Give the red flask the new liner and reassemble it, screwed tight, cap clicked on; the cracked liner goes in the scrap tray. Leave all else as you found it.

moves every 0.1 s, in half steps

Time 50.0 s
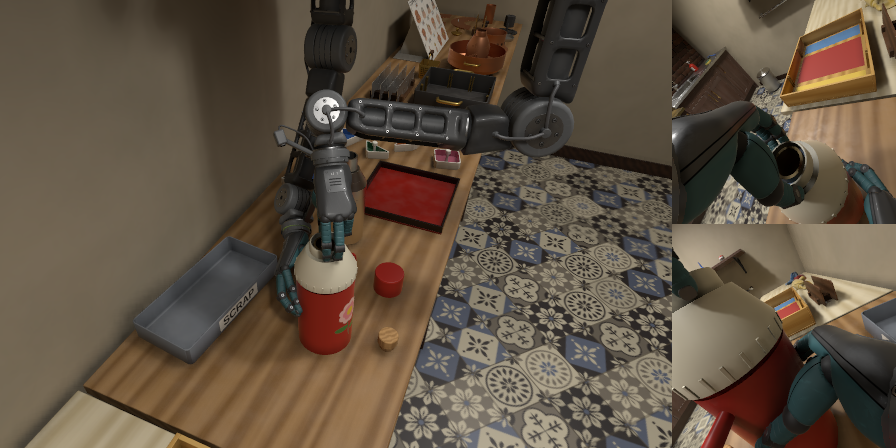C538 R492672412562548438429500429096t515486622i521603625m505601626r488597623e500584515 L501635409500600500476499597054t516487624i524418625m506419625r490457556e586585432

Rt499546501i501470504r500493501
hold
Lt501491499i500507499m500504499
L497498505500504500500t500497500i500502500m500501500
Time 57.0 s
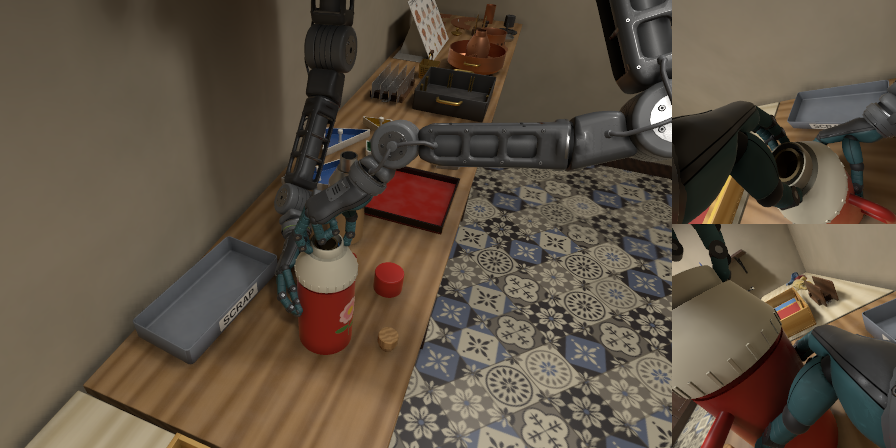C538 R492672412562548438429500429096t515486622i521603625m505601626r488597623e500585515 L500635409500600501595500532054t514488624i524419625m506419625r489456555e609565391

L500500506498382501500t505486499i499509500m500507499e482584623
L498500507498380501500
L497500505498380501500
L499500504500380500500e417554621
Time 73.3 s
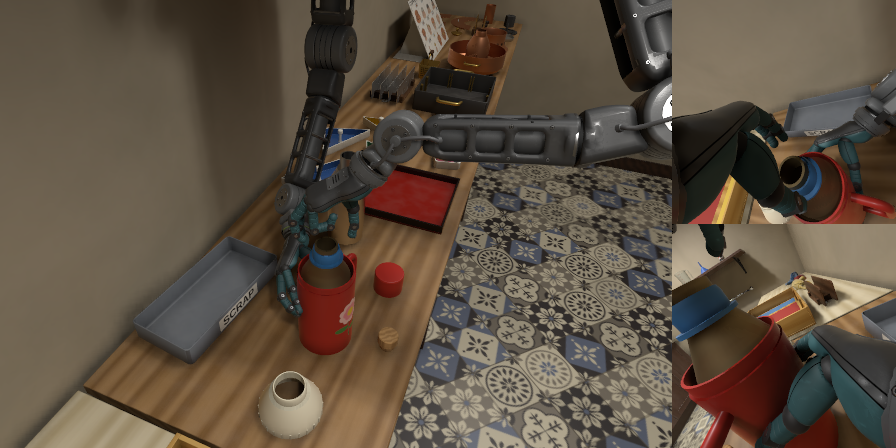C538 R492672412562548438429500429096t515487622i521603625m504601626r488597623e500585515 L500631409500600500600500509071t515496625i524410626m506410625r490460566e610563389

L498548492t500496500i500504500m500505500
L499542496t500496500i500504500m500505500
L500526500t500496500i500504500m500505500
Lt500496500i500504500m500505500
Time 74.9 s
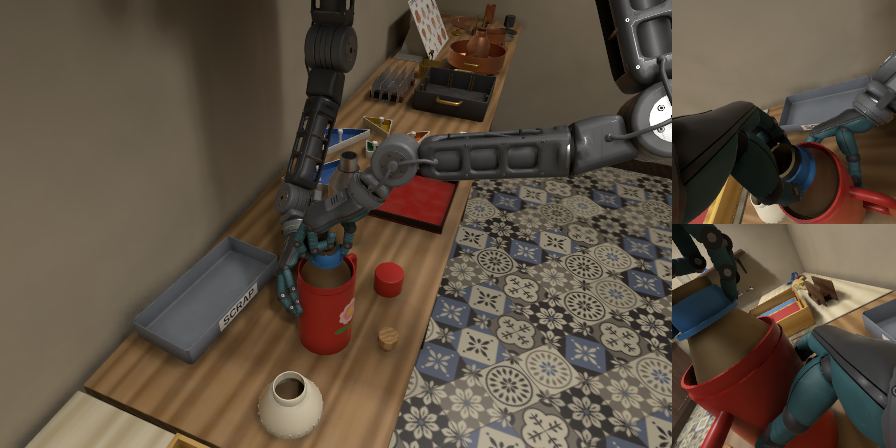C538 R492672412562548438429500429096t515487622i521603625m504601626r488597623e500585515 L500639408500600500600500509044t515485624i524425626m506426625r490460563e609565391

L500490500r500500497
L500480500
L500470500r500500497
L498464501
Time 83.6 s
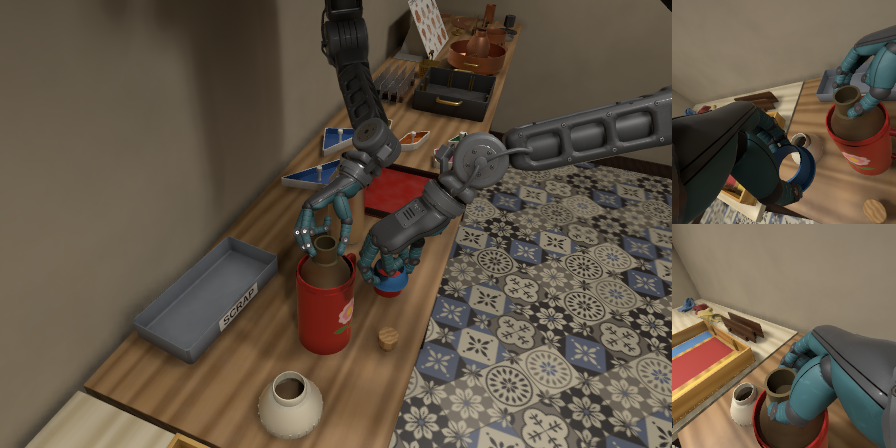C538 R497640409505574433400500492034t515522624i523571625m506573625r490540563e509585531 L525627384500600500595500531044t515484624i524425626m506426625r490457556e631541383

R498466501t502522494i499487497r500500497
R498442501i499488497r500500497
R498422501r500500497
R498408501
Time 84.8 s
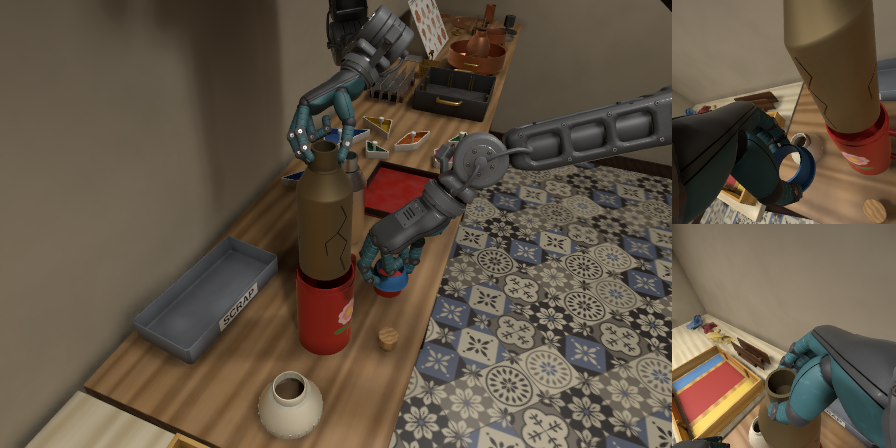C538 R497591409505574433400500492034t515522624i524570625m506572625r490542556e512585530 L525627384500600500595500531044t515484624i524425626m506426625r490457556e631541383

hold
hold
hold
R484492511500510500500
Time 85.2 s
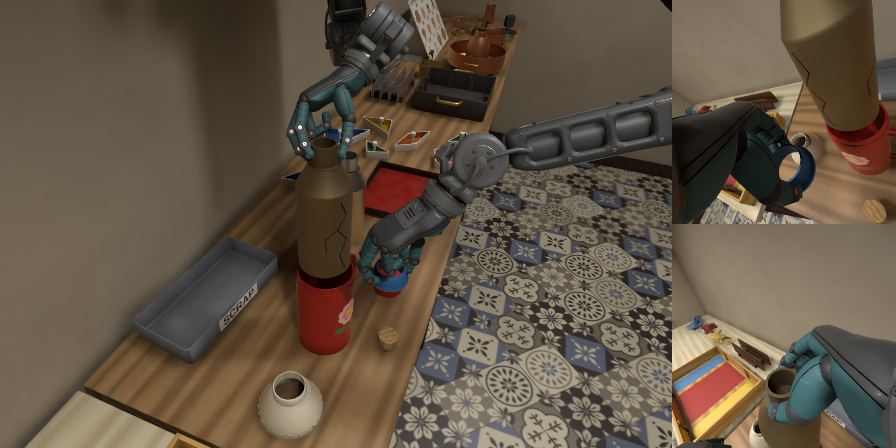C538 R497591410505574433400500493034t515522624i524570625m506572625r490542556e511585529 L525627384500600500595500531044t515484624i524425626m506426625r490457556e631541383

R465486524502520499500e487502499
R443486543501534498500e480502502
R422492555500548500500e491500507
R412504564502556499500e510498507
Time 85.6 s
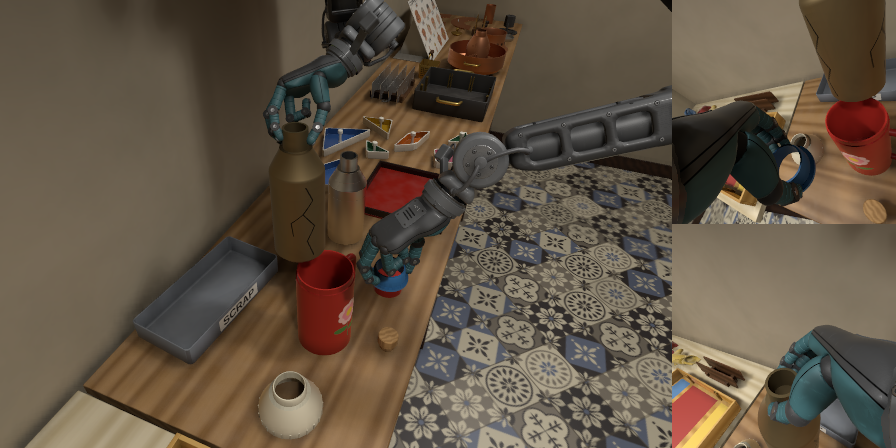C538 R483589419487575435402500521034t515522624i524570625m506572625r490542556e509585530 L525627384500600500595500531044t515484624i524425626m506426625r490457556e631541383

R409514567502558499500e516498504
R406524566502558499500e515500500
R410536564502558499500e491502496
R415548559502556499500e474502495
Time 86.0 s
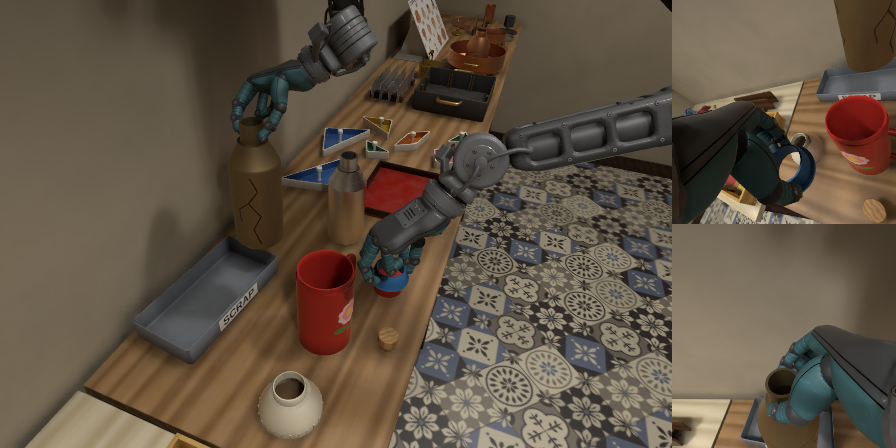C538 R463594433462575446419501558034t515522624i524570625m506572625r490542556e510585530 L525627384500600500595500531044t515484624i524425626m506426625r490457556e631541383

R417560554502552499500e479502493
R428576547502544499500e494500493
R440588539502538499500e500500494
R458594528502528499500e500500494
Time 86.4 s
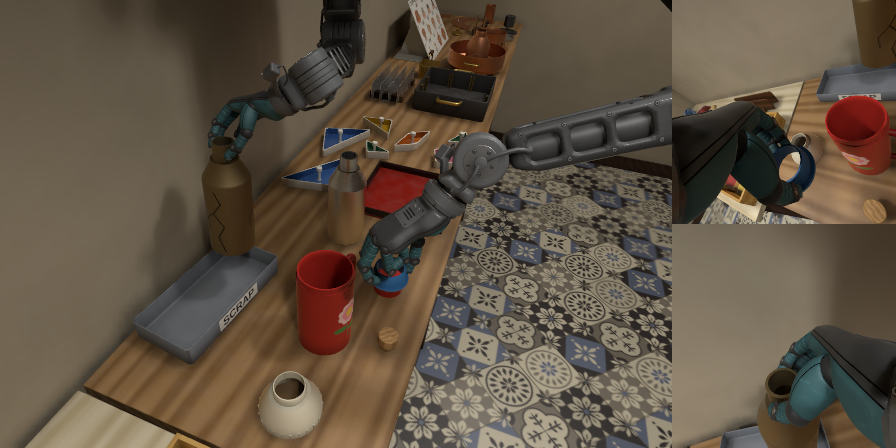C538 R448611444448576461441500580034t514522624i524570625m506572625r490542556e507586529 L525627384500600500595500531044t515484624i524425626m506426625r490457556e631541383

R474592518502518499500
R488576510
R495554504
R500528500500500500500
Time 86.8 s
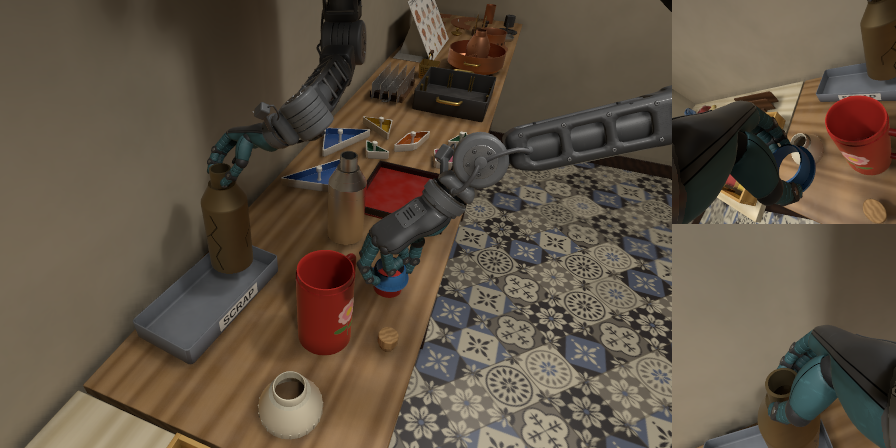C538 R445626446446576465445500584034t515522624i524570625m506572625r490542556e508586528 L525627384500600500595500531044t515484624i524425626m506426625r490457556e631541383

R500508500
hold
R500498500
R500502500
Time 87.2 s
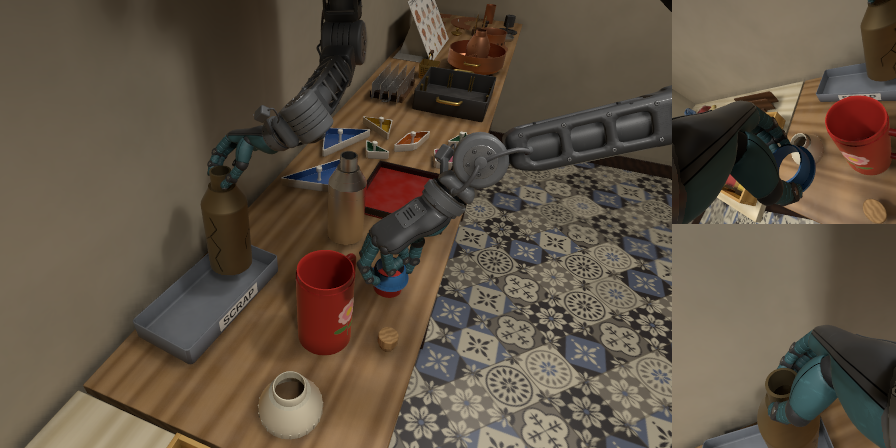C538 R445626446445576465445500584034t515522624i524570625m506572625r490542556e508586528 L525627384500600500595500531044t515484624i524425626m506426625r490457556e631541383

R501520498
R501540498 L500500500
R502556499
R502560499e478500494
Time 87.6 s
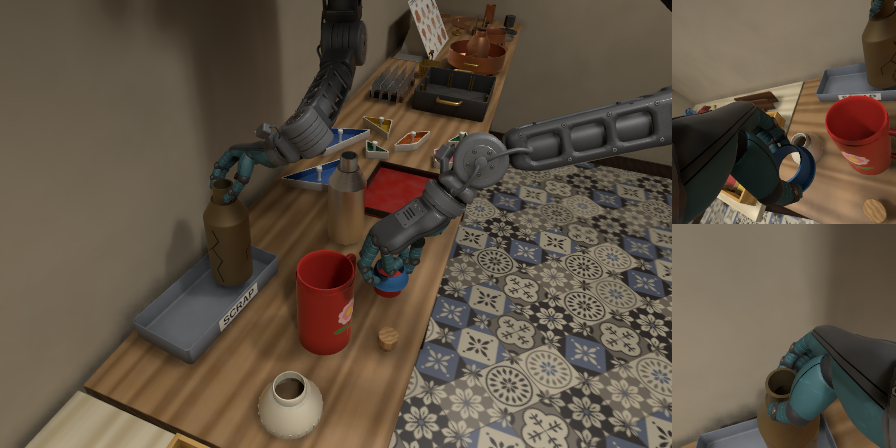C538 R445636446445576465446500584034t515522624i524570625m506572625r490542556e508586527 L525627384500600500595500531044t515484624i524425626m506426625r490457556e631541383

R502550499e466502497
R499534498e474502497
R500518500
hold
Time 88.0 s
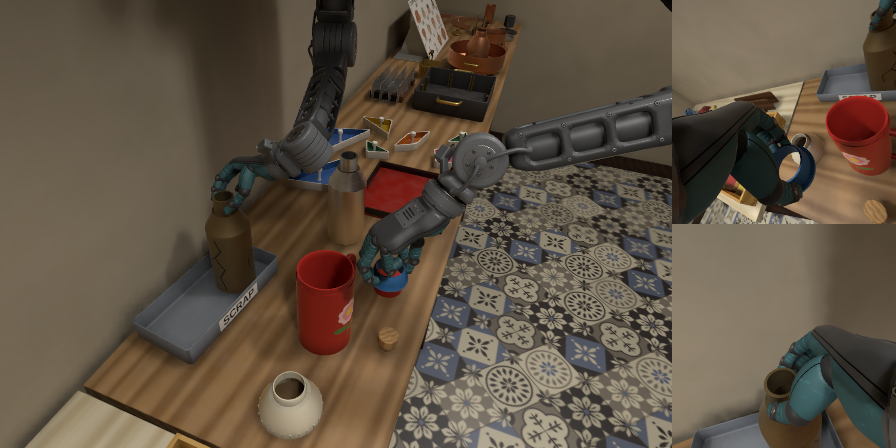C538 R445641445445575465446499584034t515521624i524569625m507572625r490542556e503586526 L525627384500600500595500531044t515484624i524425626m506426625r490457556e631541383

R504510505
hold
R503510503t501517496i499492498m500493498r500501500
R501504502499496498500t500506499i500497499m500497499
R498498501499494498500t500499500i500501500m500501500r500499500
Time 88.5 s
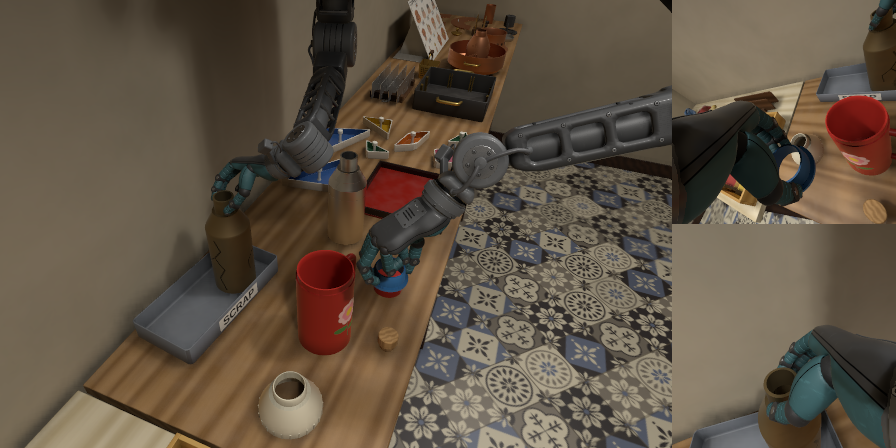C538 R445641445445576464445499583035t516521624i524569625m507572624r490543556e502586527 L525627384500600500595500531044t515484624i524425626m506426625r490457556e631541383

R498498501499494498500t500497500i500503500m500503500r500499500
Rt500496500i500505500m500505500
R500498500t499484500i500518501m500517501r500499504
R502496501m499515501r500499505
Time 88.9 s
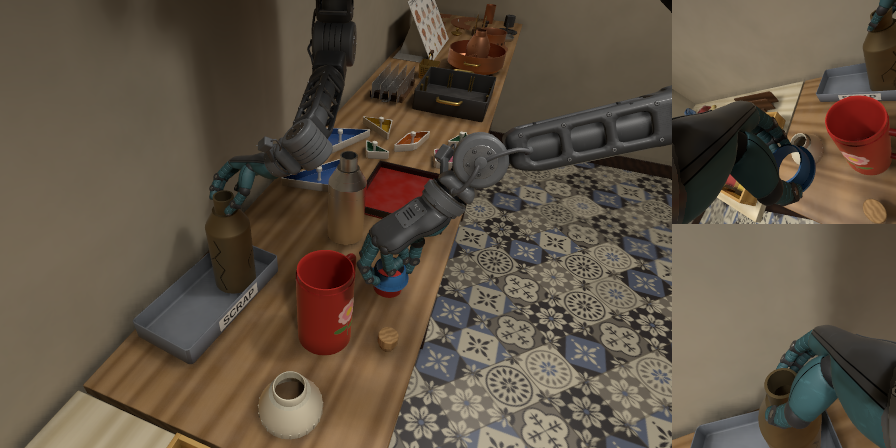C538 R445641445447576463443500582049t516514625i524577625m507579625r490542557e502586528 L525627384500600500595500531044t515484624i524425626m506426625r490457556e631541383

R513480511t499490500r500500507
R527462522r500499506 Lt501485498i499509498
R543450536500498500500
R557446548502492499500e523494566
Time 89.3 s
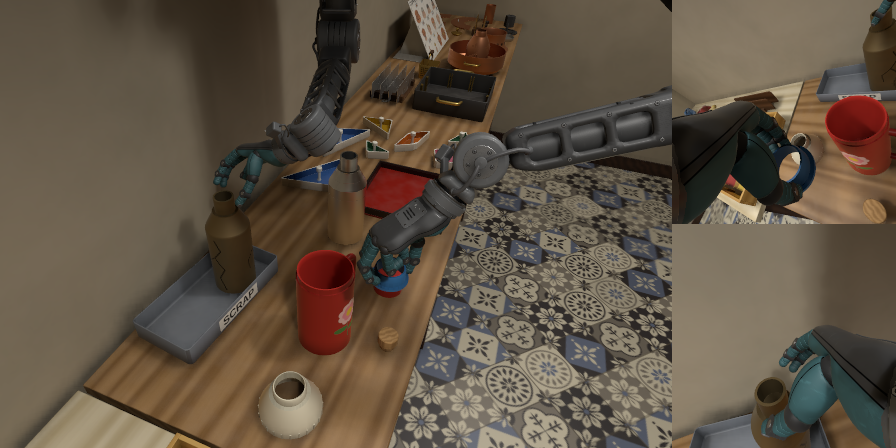C538 R450634449447576462442500582070t515504624i524588626m506589625r490540565e506586534 L525627384500600500595500531044t515485624i524425625m506426625r490457556e631541383

R573456563502484499500r500500501e519486592
R582470573502476499500e514478610
R588482577502470499500e508468618
R588488579502468499500e502460618
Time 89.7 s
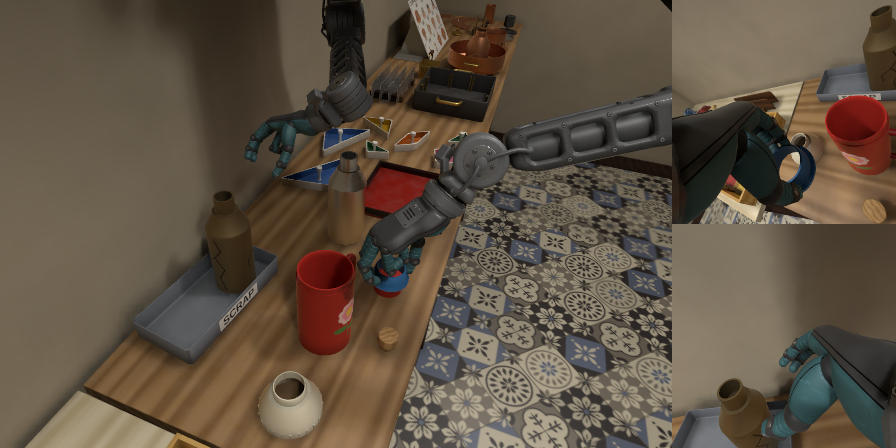C538 R467627463455577455429499571070t515504624i524589626m506589625r490540566e509581555 L525627384500600500595500531044t515485624i524425625m506426625r490457556e631541383

R588494577499466498500e492452612
R590498577501466498500e483448604
R590500577502464499500
R590504577502464499500
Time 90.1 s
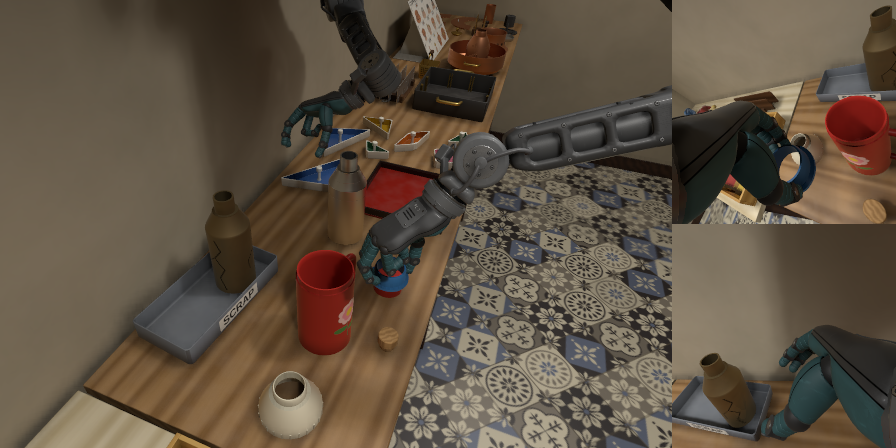C538 R487626479468578446414500551070t515504624i524589626m506589625r490540566e506571577 L525627384500600500595500531044t515485624i524425625m506426625r490457556e631541383

R589508575502462499500
R588510571502464499500
R579514561502466499500
R568516550502470499500
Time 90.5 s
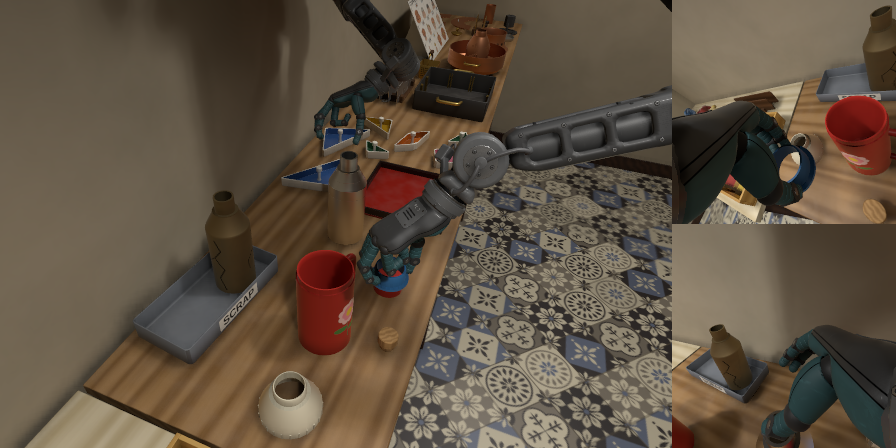C538 R506628494484579441404500527070t515504624i524589626m506590625r490540566e501560589 L525627384500600500595500531044t515485624i524425625m506426625r490457556e631541383

R550520532502478499500
R536520517499486498500e490498501
R518514505
R502506501500498500500
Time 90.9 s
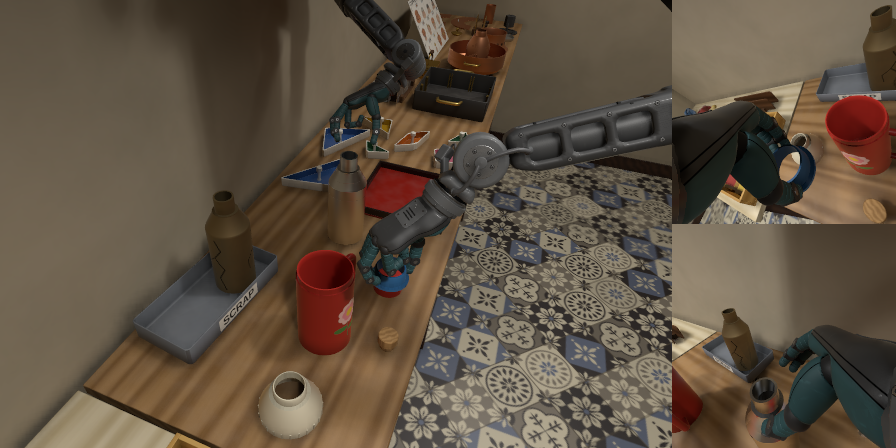C538 R514632498491580440401500515070t515504624i524589626m506590625r490540566e499558591 L525627384500600500595500531044t515485624i524425625m506426625r490457556e631541383

hold
hold
R489510489t500504500i499497500m500495500
R481522478
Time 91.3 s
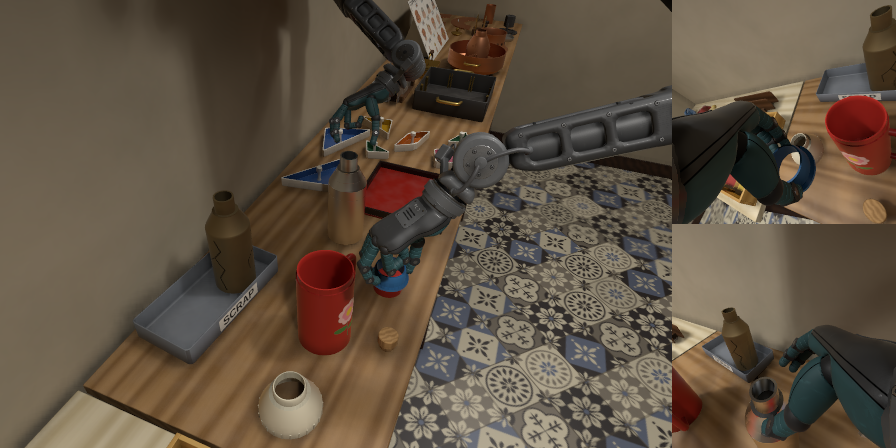C538 R513633498491580440401500515069t515504625i524588626m506589625r490540566e499559590 L525627384500600500595500531044t515485624i524425625m506426625r490457556e631541383

R481532470t500504500m500495500
R489538470t500504500i500497500m500495500
R495536474t500504500m500495500
R498528480t500504500i500497500m500495500
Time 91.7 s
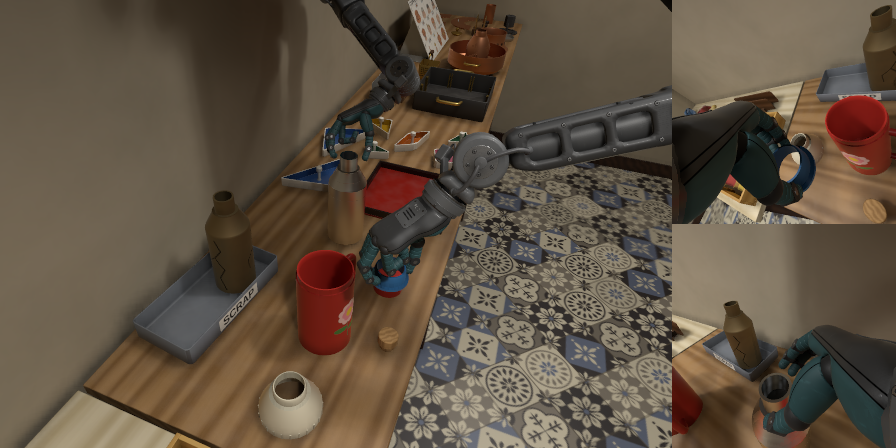C538 R510640492491580440401500515058t515510625i523584626m506582625r490540566e500564586 L525627384500600500595500531044t515485624i524425625m506426625r490457556e631541383

R499516490t500504500i500497500m500495500
Rt500504500i500497500m500495500
R500500500500498500500t500504500i500496500m500495500
Rt500504500i500495500m500495500
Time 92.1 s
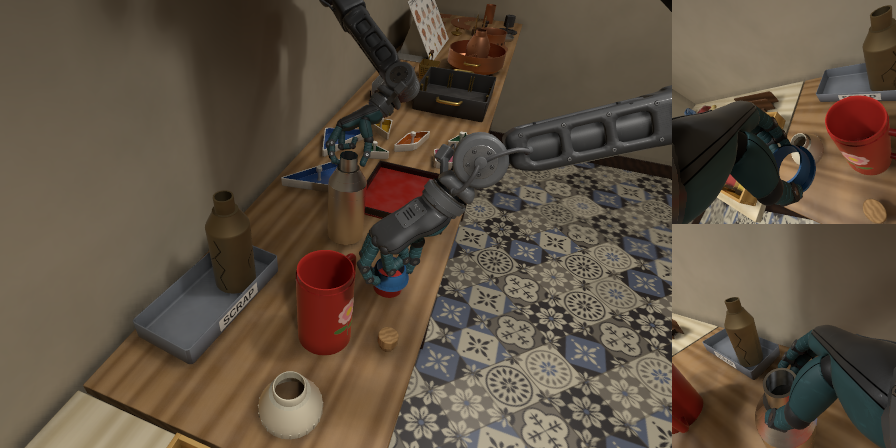C538 R510642490491580440401500515048t515514625i523580626m506575625r490540566e501565585 L525627384500600500595500531044t515485624i524425625m506426625r490457556e631541383

Rt500504500i500495500m500495500
Rt500504500i500494500m500499500
Rt500504500i500493500m500501500
Rt500504500i500493500
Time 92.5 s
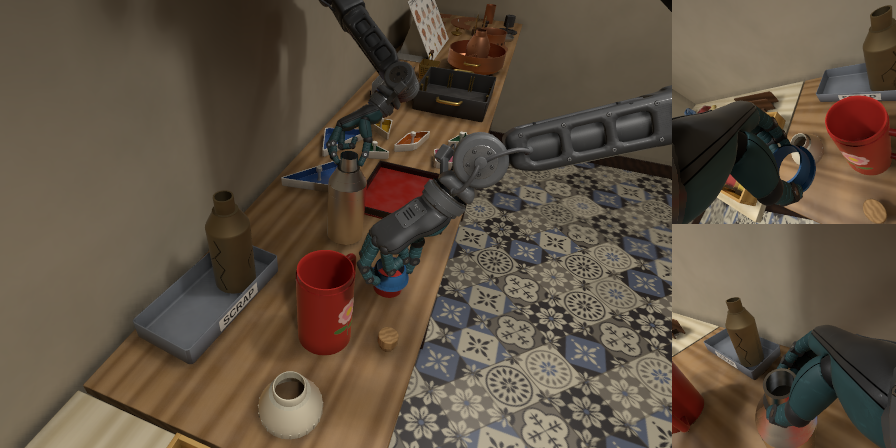C538 R510642490491580440401500515039t515519625i523573626m506574626r490540566e501565585 L525627384500600500595500531044t515485624i524425625m506426625r490457556e631541383

Rt500505500i500493500
R500500500t500503499i500496499m500498499
Rt501510498i499493498m500494498r500500498
R500498500t502518496i499490497m500491497r500500497
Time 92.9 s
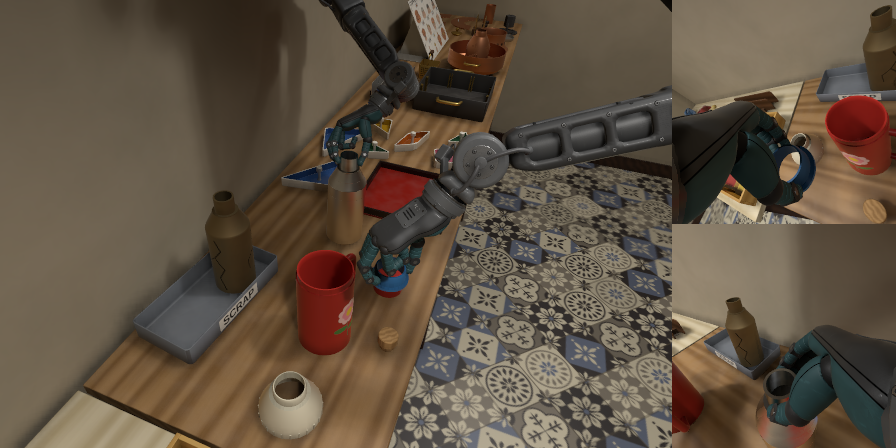C538 R510642490491580440401500515036t515520624i524570626m506573625r490540565e501565585 L525627384500600500595500531044t515485624i524425625m506426625r490457556e631541383

R500490500t502522495i499489497m500490498
R500480500i499489497r500500497
R498470501t503524494i499488497m500490497r500500497
R498466501
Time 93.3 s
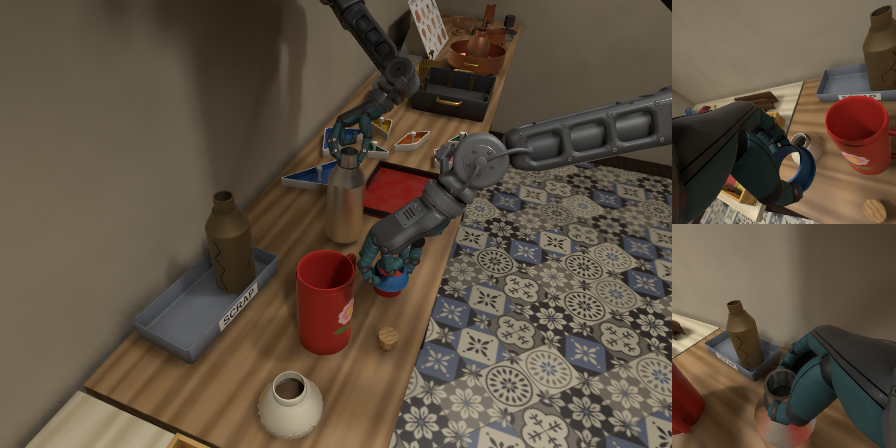C538 R510638490491580440401500515034t514521624i524569625m506572625r490540561e500564586 L525627384500600500595500531044t515485624i524425625m506426625r490457556e631541383

R498476501i498488497r500500497
R500490500
R500496500r500501497
hold
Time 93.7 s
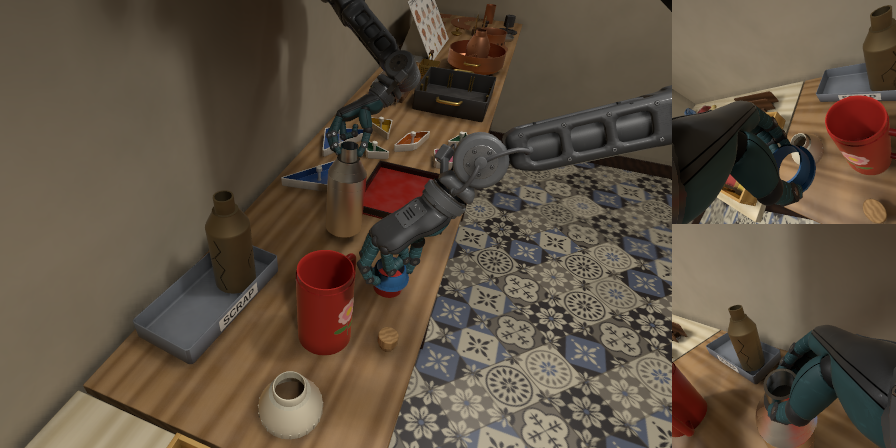C538 R510635490491580440401500514034t514521624i524569625m506572625r490540558e500563587 L525627384500600500595500531044t515485624i524425625m506426625r490457556e631541383

R500494500
R498474499r500501499
R496448495
R495420481502498499500e492492508
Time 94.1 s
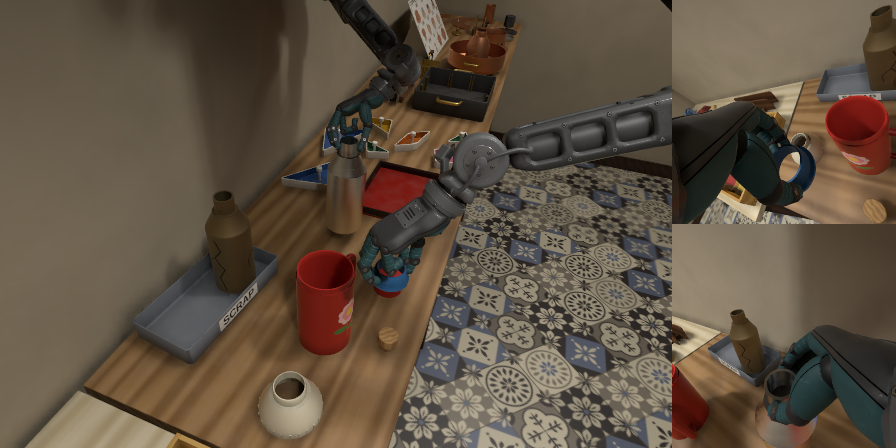C538 R510630490491580440401500514034t515521624i524569625m506572625r490542556e500561588 L525627384500600500595500531044t515485624i524425625m506426625r490457556e631541383

R492404463502496499500r500501499
R486402444500492500500
R485408431500490500500
R483416417500488500500
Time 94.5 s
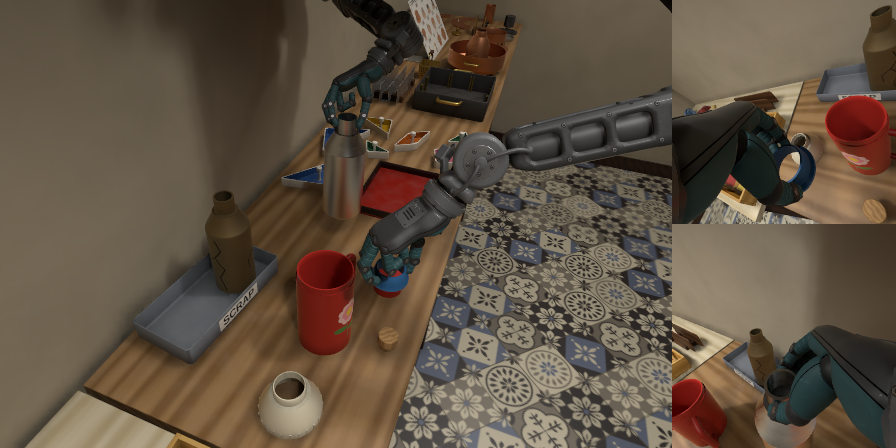C538 R508611479495581441400501509034t515521624i523569625m506571625r490543556e500563587 L525627384500600500595500531044t515485624i524425625m506426625r490457556e631541383

R483424407498486501500
R483434401498484499500e518552431
R482440397499484498500e516556417
R481448393500484500500e517556404
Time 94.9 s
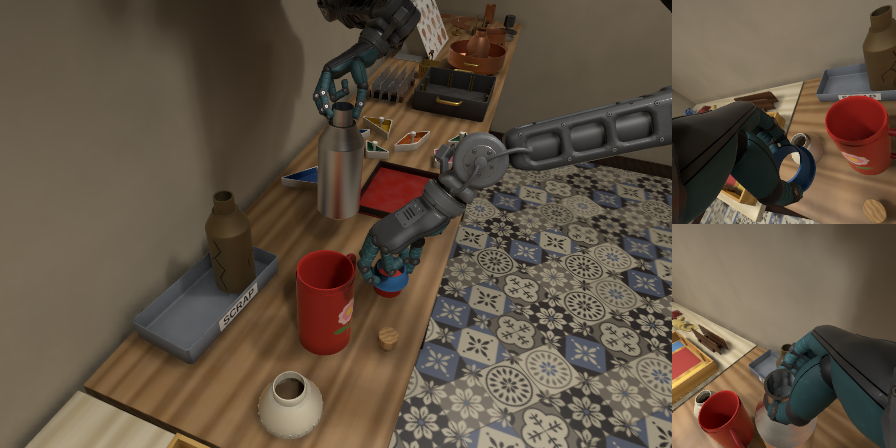C538 R505597458502581441400502498034t515521624i523569625m506571625r490543555e505573573 L525627384500600500595500531044t515485624i524425625m506426625r490457556e631541383

R483454393500484500500e515552396
R482462391500484500500
R483466386498482499500
R482474384498482499500
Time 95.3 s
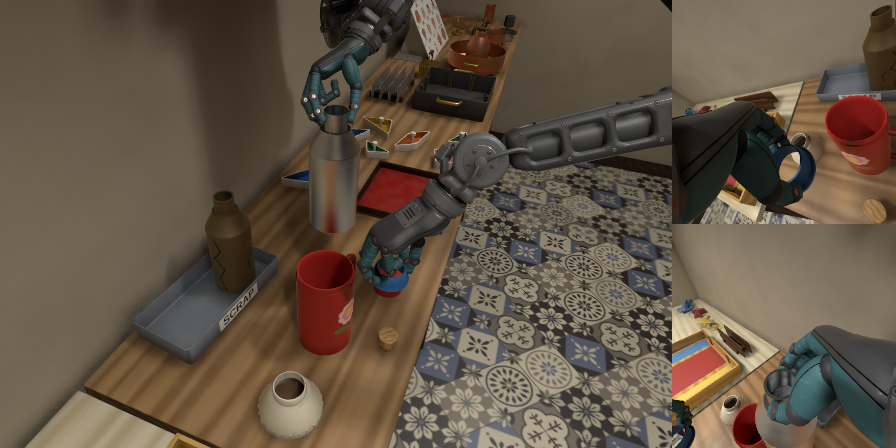C538 R501589435510581442401502486034t515521624i523569625m506571625r490543555e507583550 L525627384500600500595500531044t515485624i524425625m506426625r490457556e631541383

R483482388500482500500
R485492400500484500500
R488502418499488498500t504524494
R491514444499492498500
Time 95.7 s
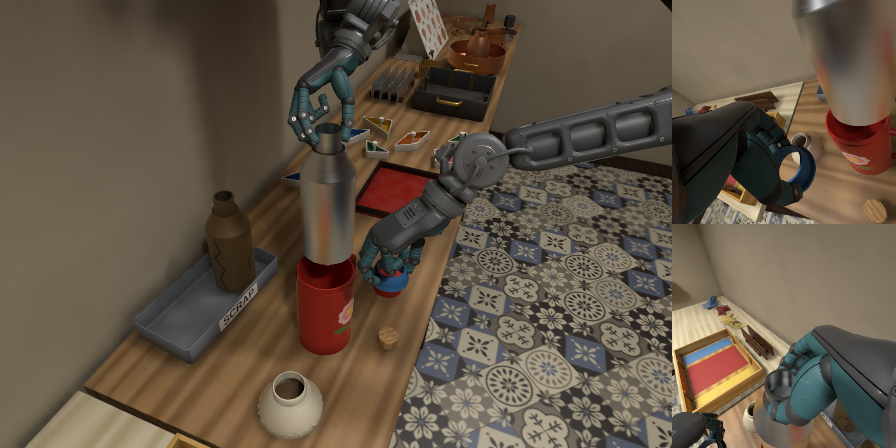C538 R498587414517581443403503476034t515521624i523569625m506572625r490543555e505586530 L525627384500600500595500531044t515485624i524425625m506426625r490457556e631541383

R495520468
R497514488500498500500
R499504496
hold
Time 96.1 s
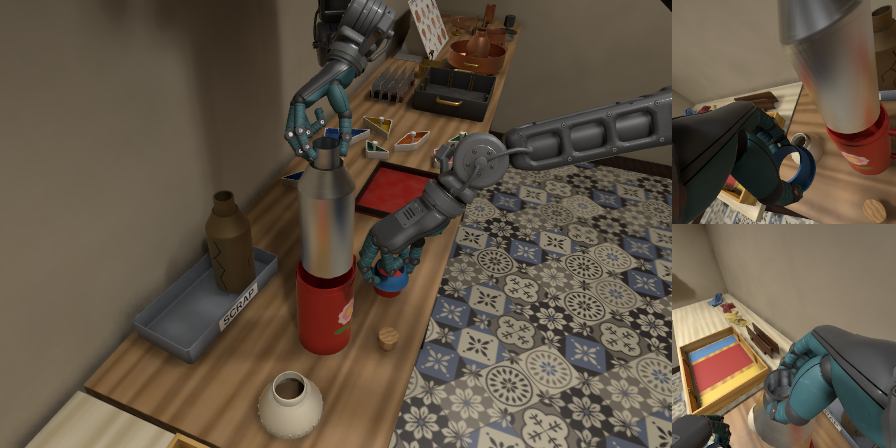C538 R497590409518580444404503474034t516521625i524569625m506571625r490543555e504586527 L525627384500600500595500531044t515485624i524425625m506426625r490457556e631541383

hold
hold
R502502499501500502500
R501506498503500503500
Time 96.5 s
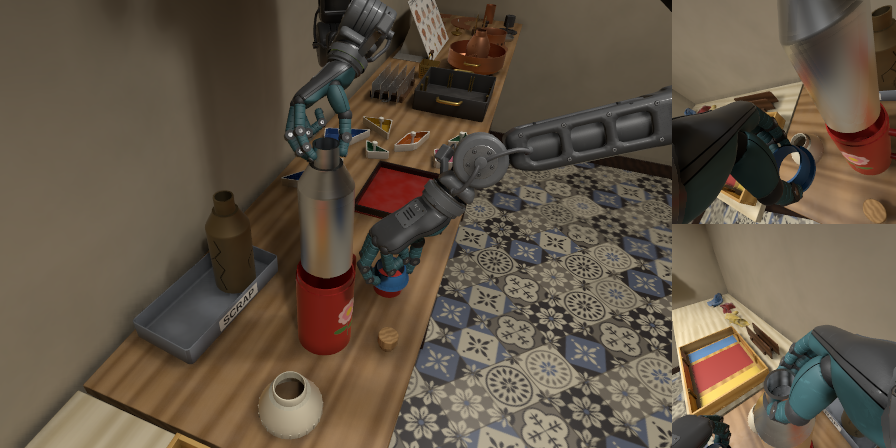C538 R497590409518581444404503474034t516521625i524569625m506571625r490543555e504586527 L525627384500600500595500531044t515485624i524425625m506426625r490457556e631541383

R503508495505500503500
R501508496
R501510498
R500510500
